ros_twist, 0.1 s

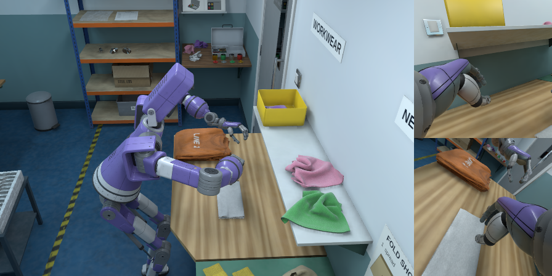R 467 -12 898, 0 2 -100, 12 99 2, 34, tips 15 22 124, 21 71 125, 4 72 125, -12 71 122. L 545 227 986, 44 -57 -69, -81 8 -58, 30, tips 15 -24 124, 21 -69 125, 4 -70 125, -13 -70 122. Base. Camera 267 -1461 2141, 4 83 -56, 100 -4 1

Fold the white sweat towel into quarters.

right_twist: {linear: {x: 0.002, y: 0.162, z: -0.080}, angular: {x: -0.16, y: -0.01, z: 0.14}}
right_gripper: {position: 0.034}
right_thumb: {thumb_x: 0.000, thumb_y: 0.000, thumb_z: 0.000}
right_index: {index_x: 0.000, index_y: 0.000, index_z: 0.000}
right_middle: {middle_x: 0.000, middle_y: 0.000, middle_z: 0.000}
right_ring: {ring_x: 0.000, ring_y: 0.000, ring_z: 0.000}
left_twist: {linear: {x: 0.000, y: 0.000, z: 0.000}, angular: {x: 0.00, y: 0.00, z: 0.00}}
left_gripper: {position: 0.030}
left_thumb: {thumb_x: 0.000, thumb_y: 0.000, thumb_z: 0.000}
left_index: {index_x: 0.000, index_y: 0.000, index_z: 0.000}
left_middle: {middle_x: 0.000, middle_y: 0.000, middle_z: 0.000}
left_ring: {ring_x: 0.000, ring_y: 0.000, ring_z: 0.000}
cmd_vel: {linear: {x: 0.000, y: 0.000}, angular: {z: 0.00}}
